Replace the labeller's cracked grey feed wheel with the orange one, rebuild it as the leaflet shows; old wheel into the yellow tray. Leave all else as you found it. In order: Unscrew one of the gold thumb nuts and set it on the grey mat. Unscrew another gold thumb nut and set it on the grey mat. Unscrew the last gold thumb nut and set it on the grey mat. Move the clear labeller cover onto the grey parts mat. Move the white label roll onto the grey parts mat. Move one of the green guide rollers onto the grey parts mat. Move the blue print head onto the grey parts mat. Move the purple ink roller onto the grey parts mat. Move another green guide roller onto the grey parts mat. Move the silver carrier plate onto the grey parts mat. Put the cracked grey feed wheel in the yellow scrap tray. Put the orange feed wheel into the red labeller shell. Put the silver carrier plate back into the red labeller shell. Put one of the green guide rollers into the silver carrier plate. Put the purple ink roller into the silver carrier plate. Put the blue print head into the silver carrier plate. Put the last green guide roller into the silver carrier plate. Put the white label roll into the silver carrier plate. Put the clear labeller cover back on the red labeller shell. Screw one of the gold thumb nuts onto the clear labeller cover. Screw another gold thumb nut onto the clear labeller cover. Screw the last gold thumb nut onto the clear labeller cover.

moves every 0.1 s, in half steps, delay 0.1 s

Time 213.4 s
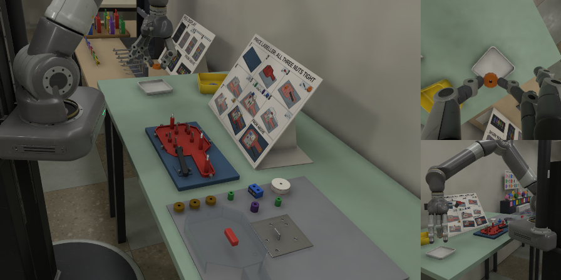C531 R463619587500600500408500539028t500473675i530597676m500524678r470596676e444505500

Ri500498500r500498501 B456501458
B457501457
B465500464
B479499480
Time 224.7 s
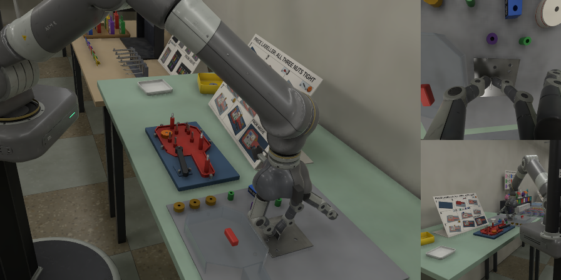C531 R547639401510599504592489538001t500487676i530619662m500512679r470625657e459527434

Rt500522488i500496503m500466480r500493506
R500496500i500492507m500468481r500492506
R500476500t500521489i500491506m500468481r500492506
R500452500i500494504r500492506
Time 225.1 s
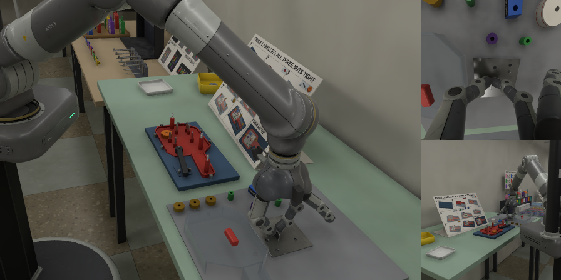C531 R547638401510599504592489538000t500489675i530614666m500510677r470616664e459526434

R500432500i500494504r500492505
R499422503i500492505r500492505
R491428515r500492505
R479444530r500492505
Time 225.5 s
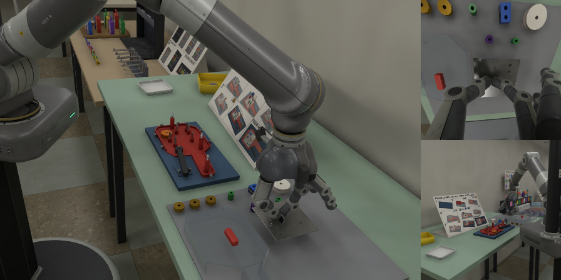C531 R547623401510599504592489538000t500489675i530605672m500510677r470607670e454520436

R465468552i500497502r500492504
R453488571
R441498589i500498501r500495502
R433498602i500499500r500496502
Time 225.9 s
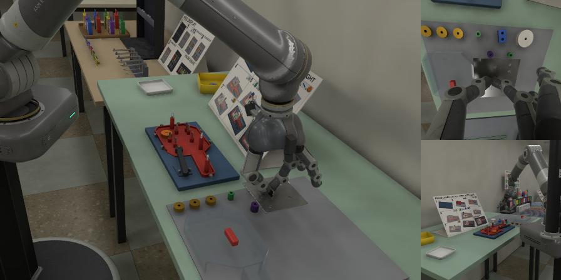C531 R538617415510599504592489538000t500489675i530602674m500510677r470598675e444509444

R428498605
R426500606i500499500
R429500606i500497501
R429498606
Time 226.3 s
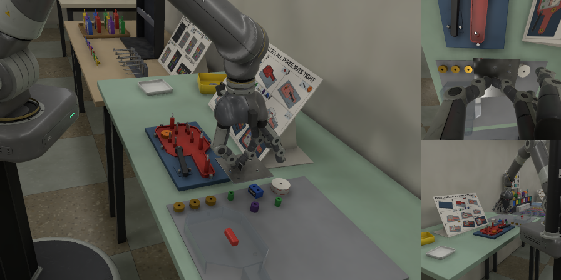C531 R523617438511599504592489538000t500489675i530600674m500510677r470595676e429499454

R429498606i500496501
R428500605
R429500604
R430500605
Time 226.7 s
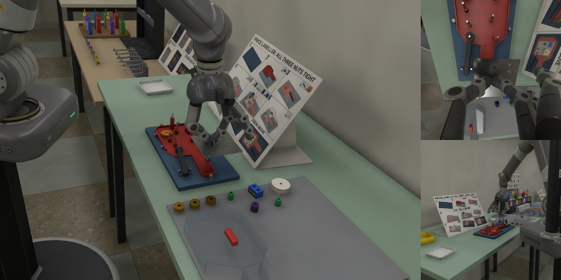C531 R507617462511599504592489538000t500489675i530595676m500510677r470594677e416493461

R431500603
R435500598
R446508578
R460520560
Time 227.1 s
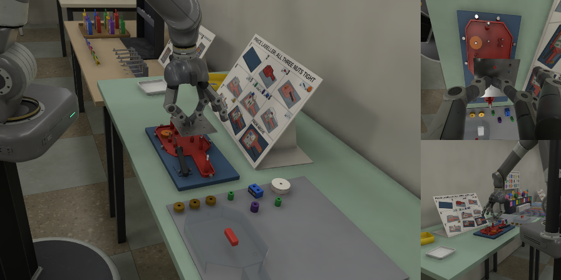C531 R492618485511599504592489538000t500489675i530595676m500510677r470594677e406491464

R477534534
R491540515
R498526504
hold
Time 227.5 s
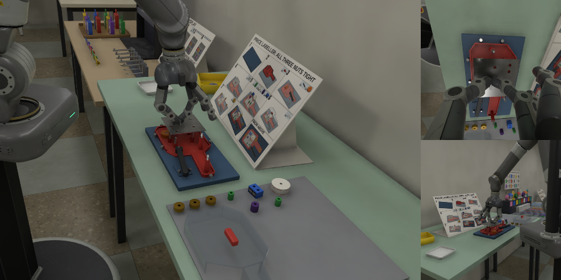C531 R488625491510599504592489538000t500489675i530595676m500510677r470594677e410492466

hold
hold
R499506498500498500500
R496510498
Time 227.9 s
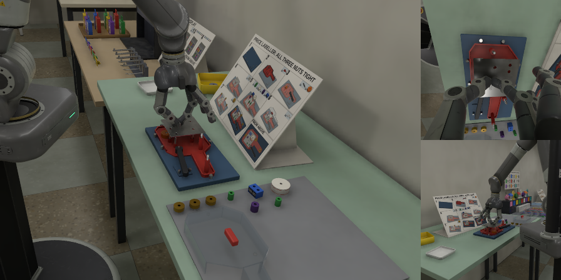C531 R488625491510599504592489539000t500489675i530595676m500510677r470594677e410492466

R497514499
R500514500
hold
hold
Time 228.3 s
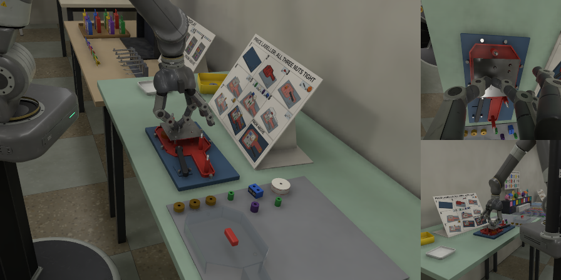C531 R487629491510599504591489539000t500489675i530595676m500510677r470594677e412492466

hold
R500508500
R500516500
R500518500
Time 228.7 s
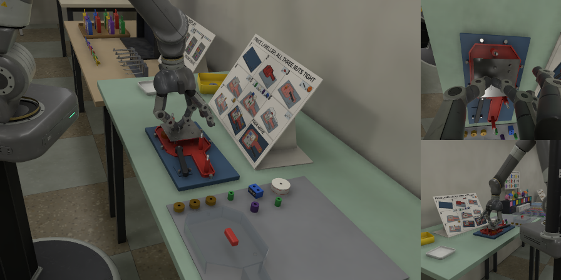C531 R487630491510599504591489539000t500489675i530595676m500510677r470594677e413493466

R499514498
R499508498
hold
R500500500
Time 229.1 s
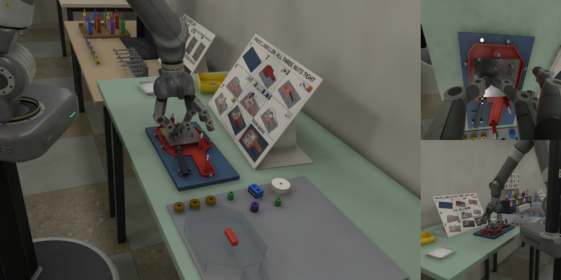C531 R487632491510599504591489539000t500489675i530595676m500510677r470594677e414493467

hold
Rt500516492i500499501m500475487
R503500501t500505498i500500501m500491497
R504500502t500499500i500500499m500501500
Rt500498500i500500499m500502500
R501500502t500497500m500503500
R500490500t500496500i500501500m500503500
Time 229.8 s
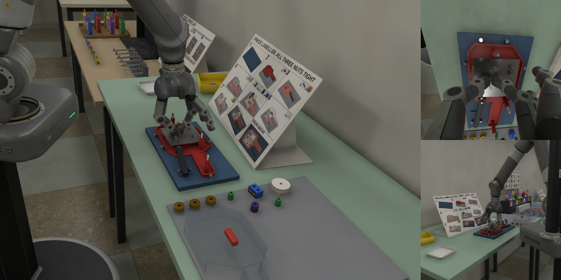C531 R487632491510599504591489539002t500487675i530595675m500512678r470594677e415493467

R499478498i500502499m500503500r500502499
R499470498
R501472502t500498500i500512494m500502500r500515492
R503484501t500498500i500515492r500517491
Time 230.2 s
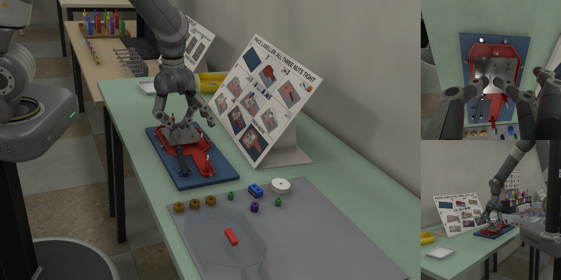C531 R487627491510599504591489539008t500484675i530596675m500515678r470596676e410492466

Ri500521488m500502500r500517490
Ri500514491r500516489
Ri500511492r500512490
R500498500t500494501i500508493m500505501r500510492
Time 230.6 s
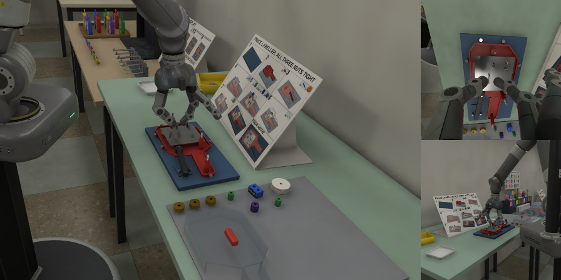C531 R488626491510599504591489539011t500482675i530617663m500516678r470617663e410492466

R502482496
R507466488500502500500r500505496
R517466472499508503500t500497500
R529476453499518503500i500501499
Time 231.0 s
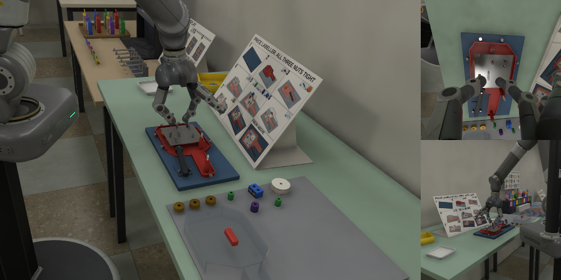C531 R489621489510599504592489538020t500477676i530624657m500521678r470623658e408491464

R544488433499532503500m500501500
R553496417498544504500
R560500406499556506500
R564502401500564507500
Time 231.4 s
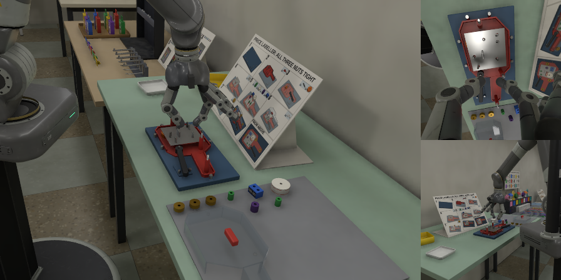C531 R499619473508600501599492511022t500476676i530624657m500521678r470623658e415493463

R565500398500568507500
R565500395501570504500
R565500398501564504500
R561502403501552504500
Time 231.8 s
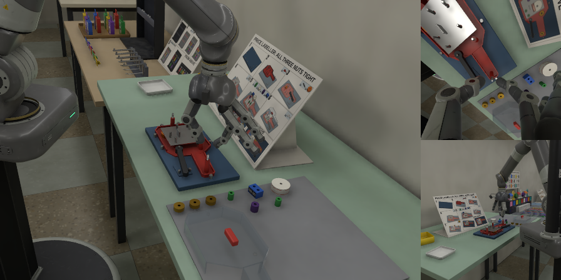C531 R513619450502600500591498459022t500476676i530624657m500522678r470623658e430499460

R552504416501538502500e554530488
R542510432500528500500e546526489
R528530455499516498500e538524489
R516552473
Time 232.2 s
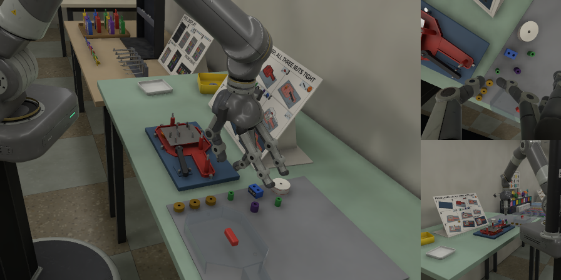C531 R524621432499600500576501435022t500476676i530625657m500522678r470623658e442506456

R507554488
R500544500
R499524503
R498508501
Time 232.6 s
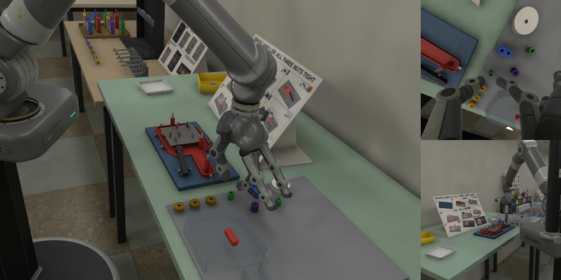C531 R525631430500600500575500434022t500476676i530625657m500522678r470623658e446509455

hold
hold
R500518500
R500536500
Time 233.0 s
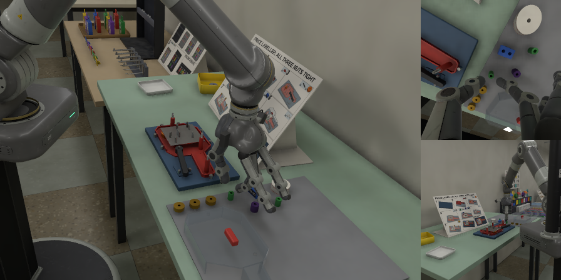C531 R525632430500600500576500435022t500476676i530625657m500522678r470623658e447509455

R500538500
R500528500
R500514500
R500504500
